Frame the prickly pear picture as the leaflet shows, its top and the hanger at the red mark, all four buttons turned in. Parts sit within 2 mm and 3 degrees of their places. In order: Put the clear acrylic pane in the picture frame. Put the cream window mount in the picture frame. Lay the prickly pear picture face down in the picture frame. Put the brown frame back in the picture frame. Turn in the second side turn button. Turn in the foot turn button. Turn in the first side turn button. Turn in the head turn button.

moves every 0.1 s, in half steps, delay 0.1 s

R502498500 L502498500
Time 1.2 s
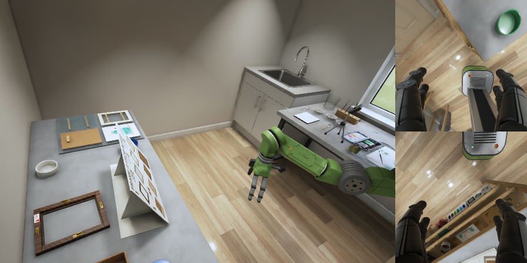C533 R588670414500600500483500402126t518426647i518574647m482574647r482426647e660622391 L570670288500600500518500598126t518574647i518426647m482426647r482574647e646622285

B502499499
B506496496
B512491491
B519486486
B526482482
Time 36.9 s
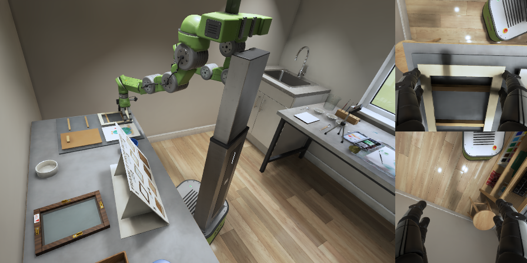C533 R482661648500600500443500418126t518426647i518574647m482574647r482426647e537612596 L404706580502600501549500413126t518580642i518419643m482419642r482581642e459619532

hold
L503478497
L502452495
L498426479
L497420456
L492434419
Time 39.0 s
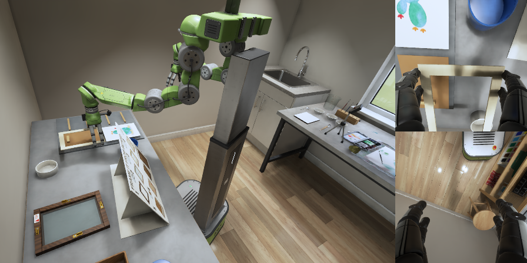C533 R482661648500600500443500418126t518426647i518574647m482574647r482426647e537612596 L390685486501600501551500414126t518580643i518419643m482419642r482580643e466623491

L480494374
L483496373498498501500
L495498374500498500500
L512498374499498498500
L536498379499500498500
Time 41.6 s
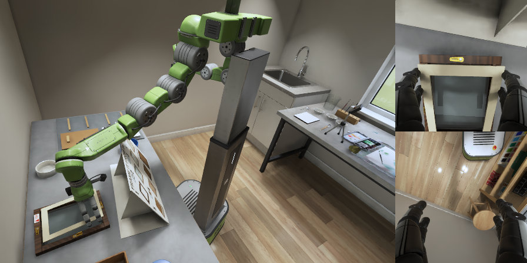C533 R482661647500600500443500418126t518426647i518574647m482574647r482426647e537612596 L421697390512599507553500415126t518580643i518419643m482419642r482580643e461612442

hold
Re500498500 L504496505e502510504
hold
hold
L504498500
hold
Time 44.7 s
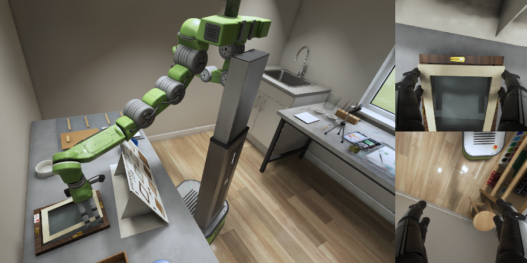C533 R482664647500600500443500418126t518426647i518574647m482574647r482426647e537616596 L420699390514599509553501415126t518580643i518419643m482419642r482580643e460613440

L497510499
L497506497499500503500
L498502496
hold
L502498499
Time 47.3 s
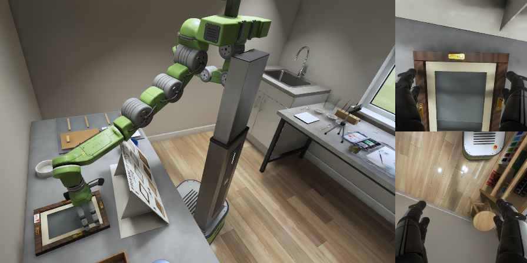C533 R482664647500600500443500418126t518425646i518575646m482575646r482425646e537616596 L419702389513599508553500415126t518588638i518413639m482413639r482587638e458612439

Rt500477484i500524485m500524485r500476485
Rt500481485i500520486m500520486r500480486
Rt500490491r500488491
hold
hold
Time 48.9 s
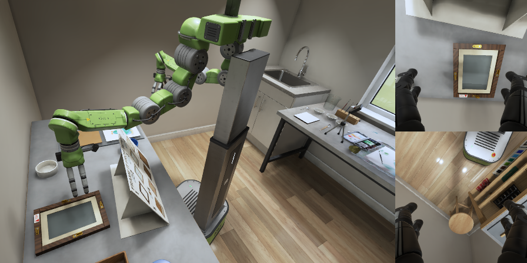C533 R454673621501600500476500403126t518414638i518585639m482585639r482416640e524618590 L406669404500600499553499415126t518588638i518413639m482413639r482587638e463616456

R429540428499472503500 L468474626
R439536437500474504500 L472482631
R450528449500480504500 L478488633
R462522462499486503500 L480492634503500501500
R481512480499492503500 L485498634
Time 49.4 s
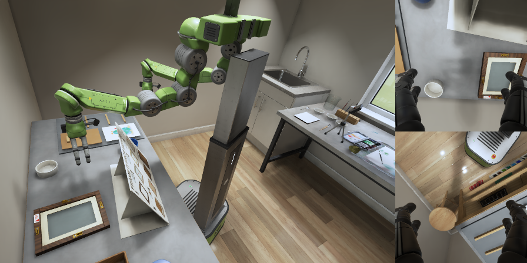C533 R436684603501600500500500400126t518412637i518588638m482588638r482412637e511619586 L397663436500600499553499415126t518588638i518413639m482413639r482587638e464616472

R495502493 L487502635
L494504635
L502506634
L513512634
L519518633e522512543
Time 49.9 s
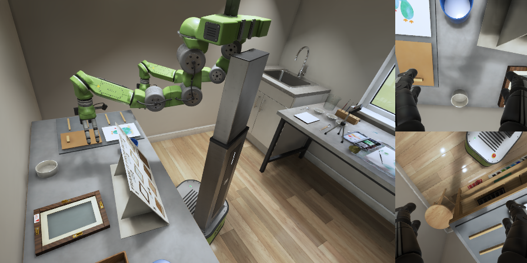C533 R433685601500600500503500400126t518412637i518588638m482588638r482412637e509618585 L394664471500600499553499415126t518588638i518413639m482413639r482587638e468617486

L527524632e528516540
L534526629e528516536
L539522629e529510533
L541518628e524508531
L545512629
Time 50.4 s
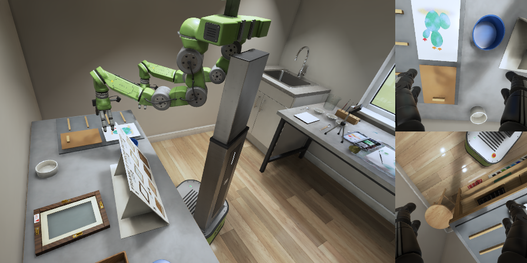C533 R433685601500600500503500400126t518412637i518588638m482588638r482412637e509619585 L401670504500600499553499415126t518588638i518413639m482413639r482587638e477620496

L551506626
L563502619
L580502607
L600500588
L615498567e561502490
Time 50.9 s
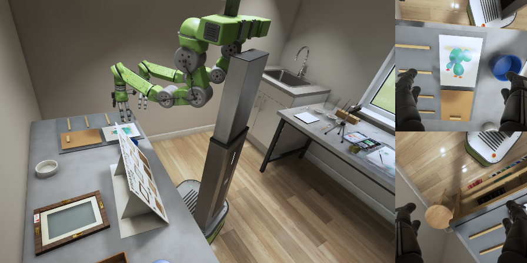C533 R433685601500600500503500400126t518412637i518588638m482588638r482412637e509619585 L415671535499600499553499415126t518588638i518413639m482413639r482587638e484620502

Re498498501 L626500536e572514470
L632502503e581514451
L630506469501498497500
L621508447501496497500
L603512435500494496500
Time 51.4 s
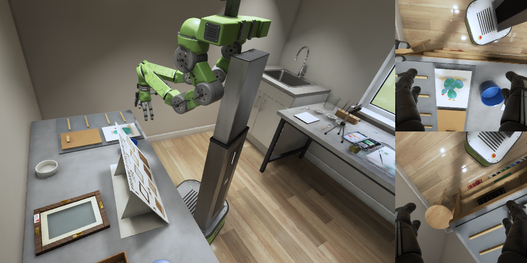C533 R433685601500600500503500400126t518412637i518588638m482588638r482412637e509618585 L446672541499600500554501416126t518588638i518413639m482413639r482587638e505622492

L582516433500494496500
L564516441499496498500
L548512454499496498500
L528506473
L513504490
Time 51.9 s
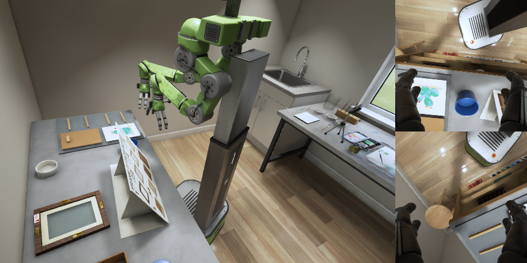C533 R433685601500600500503500400126t518412637i518588638m482588638r482412637e508618585 L466675526499600501557501418126t518588638i518413639m482413639r482587638e524624476

hold
hold
L502498499
hold
R504498498
R506498498
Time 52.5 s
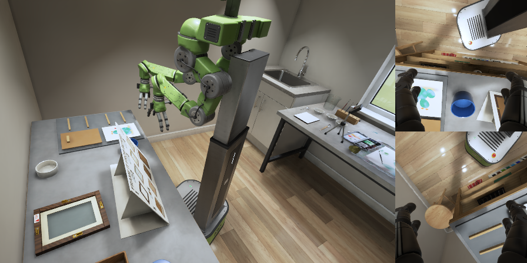C533 R433685601500600500503500400126t518412637i518588638m482588638r482412637e509618585 L467675525500600500558500418126t518588638i518413639m482413639r482587638e525624475

hold
R503498501
hold
hold
R502498499 B499500504
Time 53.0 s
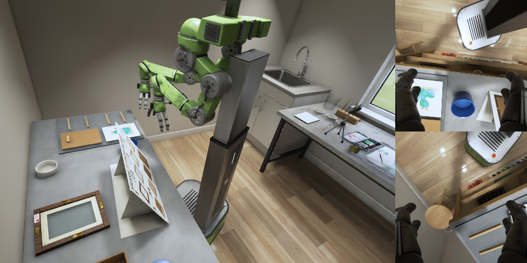C533 R433685601500600500503500400126t518412637i518588638m482588638r482412637e509619585 L467675525500600500558500418126t518588638i518413639m482413639r482587638e525624475

B498500514
B497500529
B496500544
B494499557
B493499567
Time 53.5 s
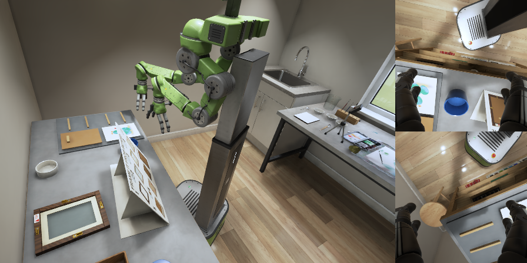C533 R429685591500600499511499401126t518412637i518588638m482588638r482412637e505619581 L468675518500600500564500423126t518588638i518413639m482413639r482587638e529624473

B492499573
B492499574
B492499573
B493499568
B494499559
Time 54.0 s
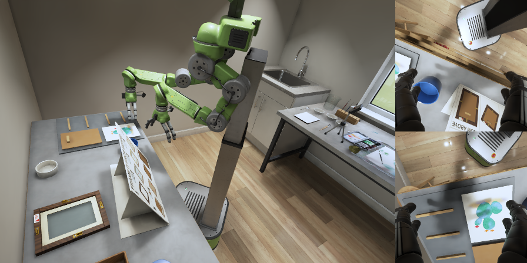C533 R419685557500600500536500407126t518412637i518588638m482588638r482412637e495619567 L475675496500600501581500441126t518588638i518413639m482413639r482587638e546624468

B496499546
B497500532
B499500516
hold
hold
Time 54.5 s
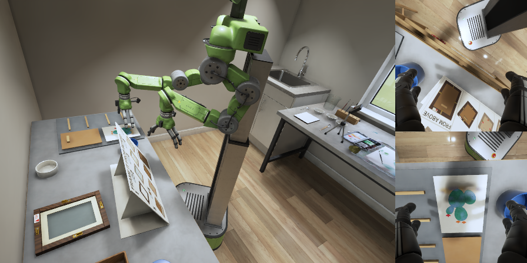C533 R417685536500600500549500413126t518412637i518588638m482588638r482412637e491618557 L482675485500600501589500454126t518588638i518413639m482413639r482587638e556624467

hold
hold
hold
hold
hold
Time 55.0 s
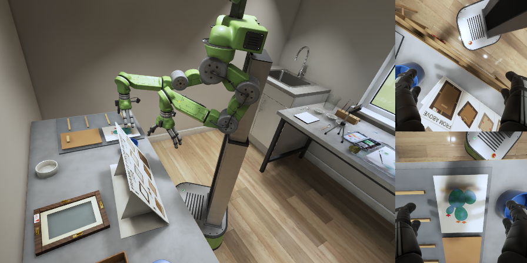C533 R417685536500600500549500413126t518412637i518588638m482588638r482412637e491619557 L482675485500600500589500454126t518588638i518413639m482413639r482587638e556624467

hold
R502508504
R502516504
R502520504
R502518502
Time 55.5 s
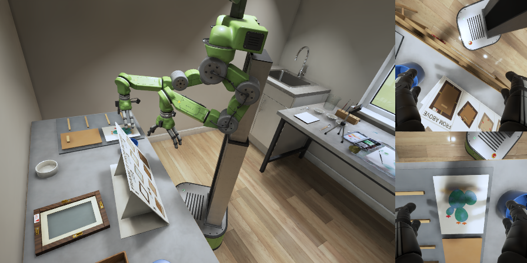C533 R417687537500600500549500413126t518412637i518588638m482588638r482412637e491619557 L482675485500600500589500454126t518588638i518413639m482413639r482587638e556624467

R502510502
hold
hold
R502500500
hold
hold
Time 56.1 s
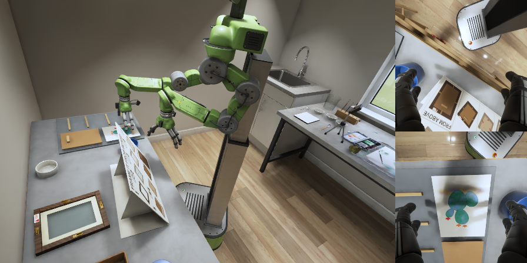C533 R417689537500600500549500413126t518412637i518588638m482588638r482412637e491620558 L482675485500600500589500454126t518588638i518413639m482413639r482587638e556624467

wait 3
R502498502
hold
R500498502
hold
hold
R493514493
R481530486
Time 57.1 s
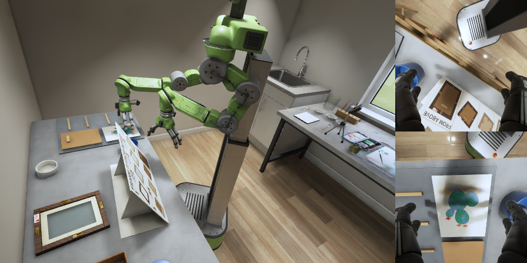C533 R416690537500600500549500413126t518412637i518588638m482588638r482412637e491620558 L482675485500600500589500454126t518588638i518413639m482413639r482587638e556624467

R473546482
R473552482
R483552489
R492544495
R500534500500502502500
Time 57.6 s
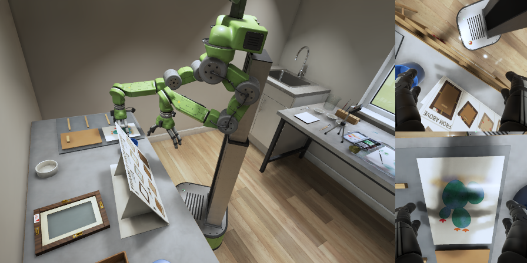C533 R410702533501600500549500413126t518412637i518588638m482588638r482412637e482617554 L481675485500600500589500454126t518588638i518413639m482413639r482587638e556624467

R502524500
R504512500
R504504500500500502500
hold
hold
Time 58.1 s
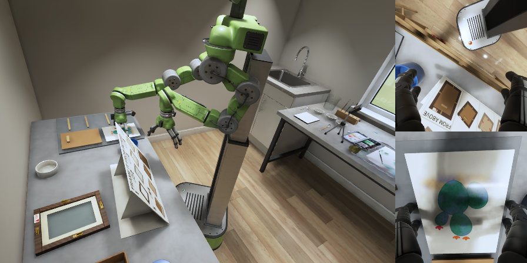C533 R410707533500600500548500413126t518412637i518588638m482588638r482412637e480618553 L482675485500600500589500454126t518588638i518413639m482413639r482587638e556624467

R502498502t500502502i500496503m500496503r500502502
R502498502t500508506i500490506m500490506r500507505
Rt500512508i500488507m500488507r500511508
Rt500507505i500494504m500494504r500510507
Rt500503501i500493503m500493503r500506503
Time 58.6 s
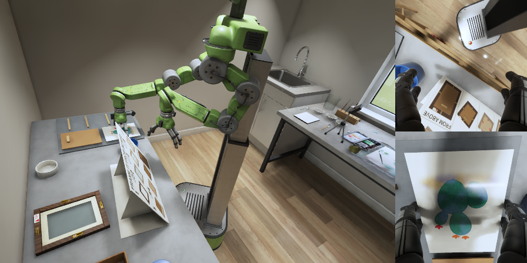C533 R410706533500600500549500413126t518417642i518582642m482582642r482417642e480618553 L482675485500600500589500454126t518588638i518413639m482413639r482587638e556624467

Rt500513504i500477507m500477507r500521506
Rt500524506i500460509m500460509r500537508
Rt500528508i500455509m500455509r500544509
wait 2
R502476502 Lt501503498i500497497m500496497r500503498
R502448502
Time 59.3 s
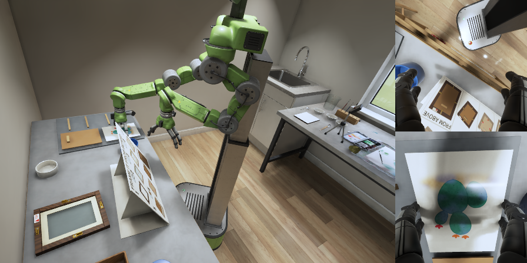C533 R410706533500600500549500413126t518419642i518580643m482580643r482419642e480618553 L482675485500600500589500454126t518588638i518413639m482413639r482587638e556624467

R494416501502498504500
R484400505501498508500
R453398510503496518500
R422408518506494529500
R404416522505494535500
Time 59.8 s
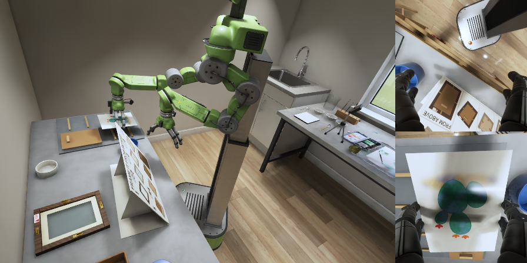C533 R403684534490599501550506414126t518419642i518580643m482580643r482419642e484616555 L482675485500600500589500454126t519590636i518410636m482410636r482590636e556624467

R400418524505494539500
R403418528509492541500
R409416533511492543500
R413414537512492543500
R416412541512492545500
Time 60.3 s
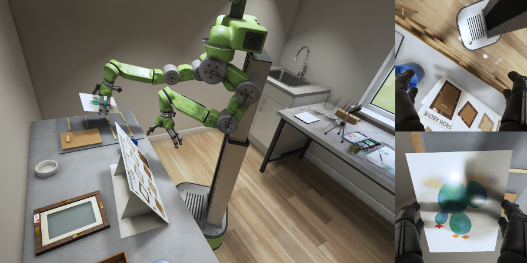C533 R377663542457590506550530418126t518419642i518580643m482580643r482419642e479611556 L481675485500600500589500454126t519590636i518410636m482410636r482590636e556624467

R420408544514492547500e495496512
R426408546516492547500e499500514
R430402544520490548500e501502514
R436398545520490550500
R444392546522490550500
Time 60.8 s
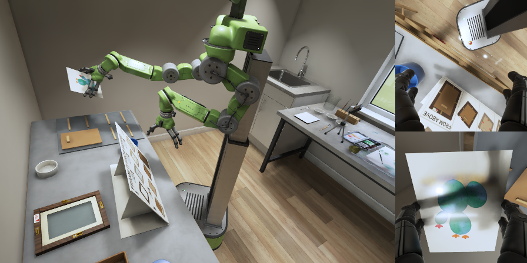C533 R355639553425564513538559429126t518419642i518580643m482580643r482419642e478610559 L481675485500600500589500454126t519590636i518410636m482410636r482590636e556624467

R452392544522490550500
R463390539524490550500
R473390536526490550500
R484392529528490550500
R494396526528488548500
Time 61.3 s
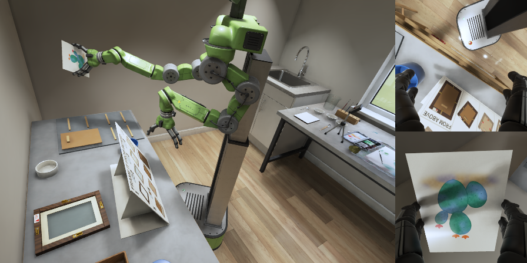C533 R343610563404524514513584447126t518419642i518580643m482580643r482419642e478612563 L482675485500600500589500454126t519590636i518410636m482410636r482590636e556624467

R504402518530488547500
R513404513530488547500
R521410508530488547500
R530414502532486545500
R538422497534486545500
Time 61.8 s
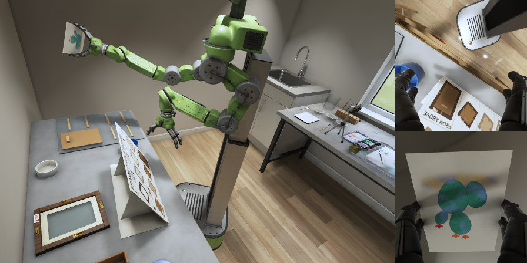C533 R345584566402482504481594471126t518419642i518580643m482580643r482419642e480616567 L482675485500600500589500454126t519590636i518410636m482410636r482590636e556624467

R547430494535488543500
R555440487535486541500e525474518
R562450475537484539500e519502518
R567464469539482539500e517518517
R571472468539482537500 L498498502
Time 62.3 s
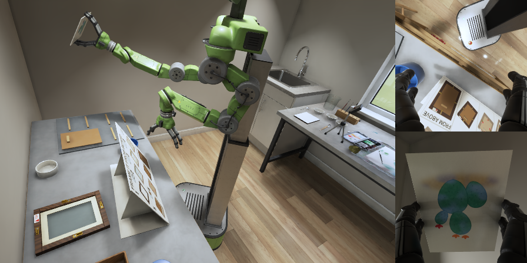C533 R358567562415450482450587496126t518419642i518580643m482580643r482419642e487612572 L482675485500600500589500454126t519590636i518410636m482410636r482590636e556625467

R573486466539482535500e509510511 L481490512506498504500e484512505
R577494462541484536500e507502511 L458480525511498509500e467526509
R582508461541482534500e509498509 L435470537517496513500e449532514
R584518461544482532500 L420464548521496516500
R586528461544482532500 L411456559529494516500
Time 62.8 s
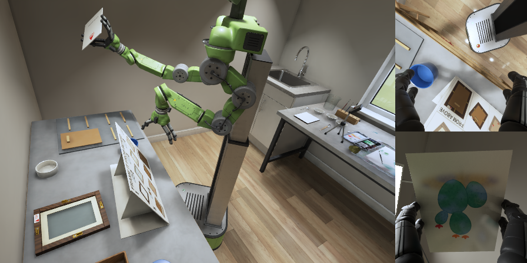C533 R378566551437440451426566515126t518419642i518580643m482580643r482419642e493614575 L471671491493599509590510457126t519591636i518410636m482410636r482590636e550629469

R586538461544482532500 L410452567535494515500
R585550463546480530500 L412446573541494509500
R585560467546480528500 L417440577546494506500
R585568471546480526500t500528508r500541509 L423434578550494500500
R584576475548480524500e507508507 L432428575552494496500e423492510
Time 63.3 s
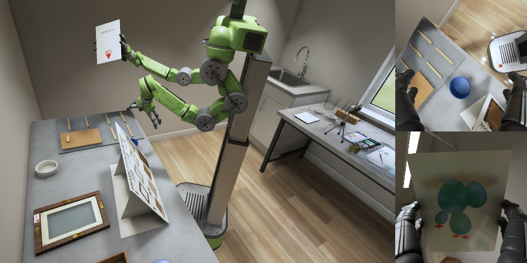C533 R399578541460453421410536523126t518419642i518580643m482580643r482419642e499619578 L448657511484590541590530469126t519591636i518410636m482409636r482590636e531629473

R582586479548480522500 L442424567553496490500
R579590486548482522500 L453422558553498486500
R571586492545484520500 L462418549554500482500
R560576499539484515500 L469414540554500478500
R546564502531486511500 L474412528552502476500
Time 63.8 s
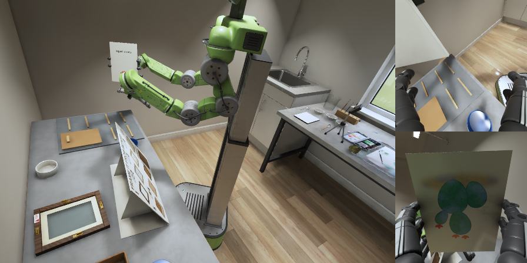C533 R419601537479483404402510520126t518419642i518580643m482580643r482419642e506623580 L434636527493564577595529485126t519591636i518410636m482409636r482590636e512625475

R536552503525488510500 L476410518550504476500
R528538502519492508500 L477406506550504474500
R522528502514494505500 L480404498548504474500
R514514499508496503500 L483410491544506478500
L487420485538506479500
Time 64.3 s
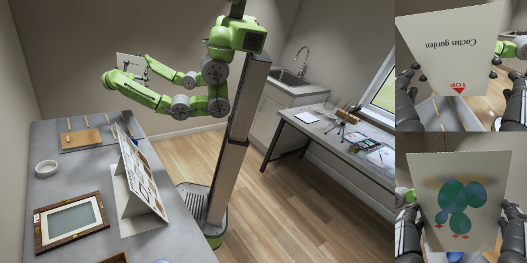C533 R426612538486500401401500514126t518419642i518580643m482580643r482419642e509625580 L428611531507526596599511490126t519591636i518410636m482409636r482590636e499618473

L489436483530506482500
L493448483523504488500
L495460488519504492500
L497470490515502493500
L500484494
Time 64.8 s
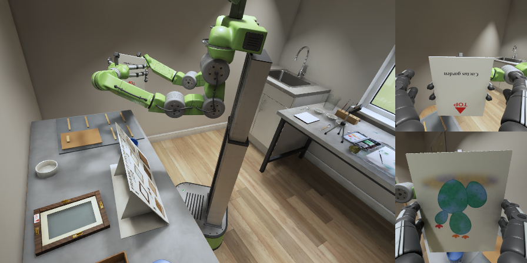C533 R427612538487500401401500513126t518419642i518580643m482580643r482419642e509625580 L425596527513502599599501487126t519591636i518410636m482409636r482590636e492614471

L502494498
hold
hold
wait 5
L506500519t500498501m500502501r500499500
L509500539t500494503i500506503m500508504r500493503
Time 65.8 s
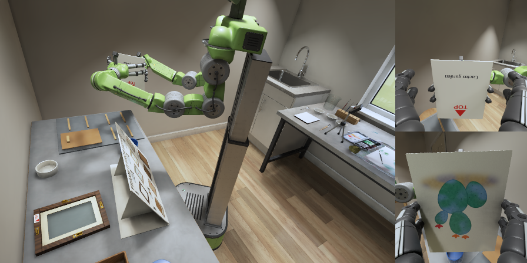C533 R427612538487500401401500513126t518419642i518580643m482580643r482419642e509625580 L425595527513500599599500487126t519591636i518410636m482409636r482590636e492614471

L510498547500502500500t500497502i500501501m500502502r500499501
L510498545t500497501i500504502m500504502r500497502
L509500537498500500500t500492504i500513506m500513506r500488506
L508500527t500501500i500499500m500499500r500501500
L505498512t499500500i500501501m500502501r500498501
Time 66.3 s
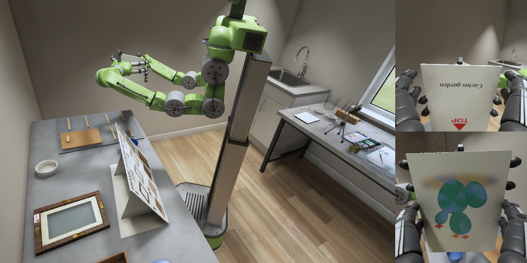C533 R427612538487500401401500513126t518419642i518580643m482580643r482419642e509625580 L427595537514501599599500486126t519584639i518416639m482417640r482584639e493615474

Lt500505498i500494498m500494498r500506498
Lm500496498
Lt500502499
Lt500497502i500503502m500503502r500497502
Lt500491506i500510506m500510506r500492505
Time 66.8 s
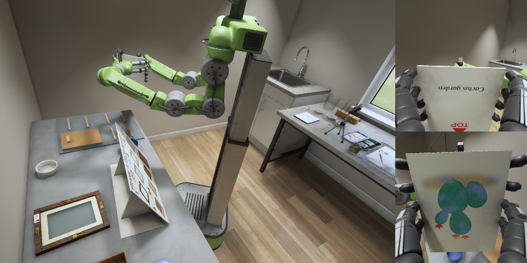C533 R427612538487500401401500513126t518419642i518580643m482580643r482419642e509625580 L427595539514501599599500486126t519587638i518412638m482413639r482588638e493615475

Lt500489507i500507504m500511507
Lt500496503i500506504m500505504r500493504
Lt500499500i500504502m500504502r500496502
Lt500495501i500511504m500511504r500490504
Lt500491503i500517506m500517506r500484506
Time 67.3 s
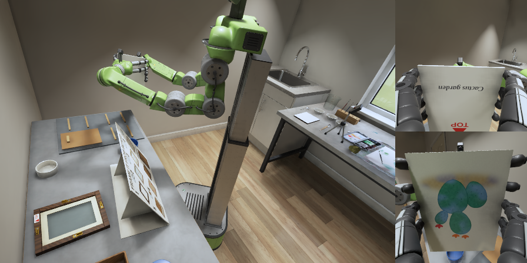C533 R427612538487500401401500513126t518419642i518580643m482580643r482419642e509625580 L427595539514501599599500486126t519582642i518417642m482417642r482583642e493615474

Lt500490504i500517506m500517506r500483506
Lt500490504
Li500515506
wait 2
Rt500514505i500479507m500478507r500520507 Lt500483506i500527508m500528508r500472508
Rt500499500i500500501m500500501r500500501e496522500 Lt500473508i500543509m500543509r500457509
Rt500499499i500501499m500501499r500499499e496522500 Lt500472508i500544509m500544509r500456509
Rt500499499i500501499m500501499r500499499
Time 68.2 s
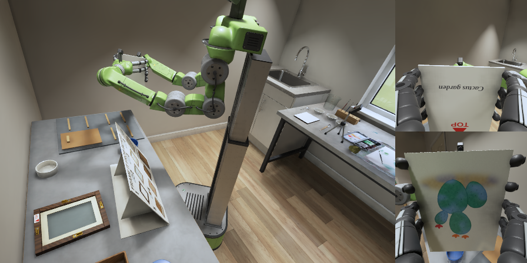C533 R427612538487500401401500513126t518417642i518582642m482582642r482417642e509626580 L427595539514501599599500486126t519581642i518420643m482420643r482581642e493615474

Rt500499499i500501499m500501499r500499499 Lr500456509
Rt500498498i500502498m500502498r500498498
Rt500491493i500509493m500509493r500491493
Ri500510493m500510493r500490493
Rt500494496i500507496m500507496r500494496
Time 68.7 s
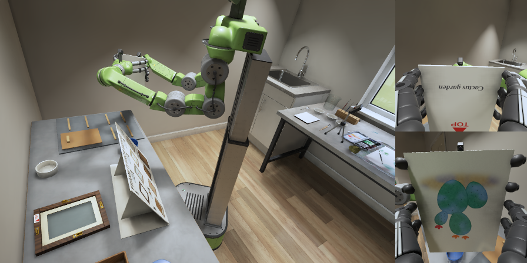C533 R427612538487500401401500513126t518411636i518587638m482587638r482411637e508627580 L427595539514501599599500486126t519580643i518420643m482420643r482580642e493615475

Rt500499499i500503498m500503498
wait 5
R504500498
hold
hold
hold
R506498525
R510502549502500500500
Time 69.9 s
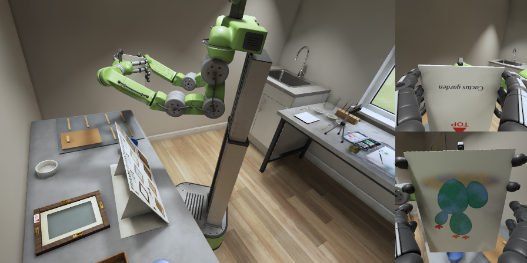C533 R427613538487500401401500513126t518408634i518592634m482592634r482407634e509627580 L427595539514501599599500486126t519580643i518420643m482420643r482580642e493615475

R513522555512500501500
R517550540524500502500 L500502500
R519576514538498505500 L489516491494496502500
R521594490547496510500 L474534478488490503500
R523596484551492516500 L457550462482486503500
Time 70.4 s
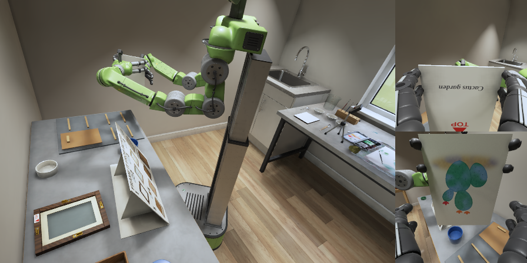C533 R430623548487515402401496513126t518408634i518592634m482592634r482407634e510627583 L426597538513503599599500487126t519580643i518420643m482420643r482580642e493615474

R525592490551490520500 L446562451478484504500
R524582500548488522500 L440572443473482508500
R525576508546484522500 L439578437471480512500
R527570512544480522500 L441580431469482511500
R529564518542478524500 L446578425469484513500
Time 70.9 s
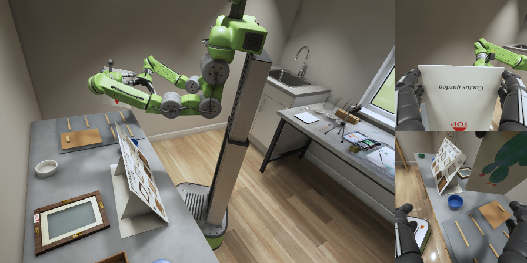C533 R436647547489553416403476497126t518408634i518592634m482592634r482407634e515631579 L411614526498523597600504501126t519580643i518420643m482420643r482580643e488615470

R528558522542474524500 L450576420467486515500
R526552524540472521500 L455574414467488515500
R526546526539470519500 L461572409467492515500
R528542530539468519500 L466570405465494515500
R527536534537466519500 L472568401463496515500
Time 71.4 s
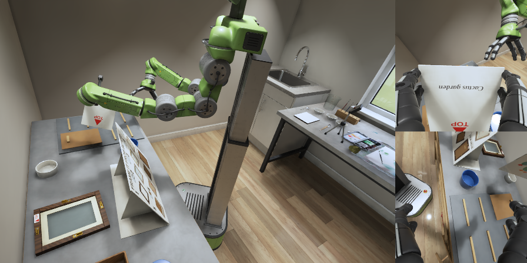C533 R442663553493578438414464464126t518408634i518592634m482592634r482407634e520635576 L398635504484547587598518508126t519580643i518420643m482420643r482580643e483616464

R527532536537464517500 L476566400463500515500
R527528536535462513500 L482562396463502515500
R525524538535462513500 L489560393463506515500
R525520538533460511500e515502493 L497556391463508513500
R527516540531460509500e519494494 L501554390461512511500
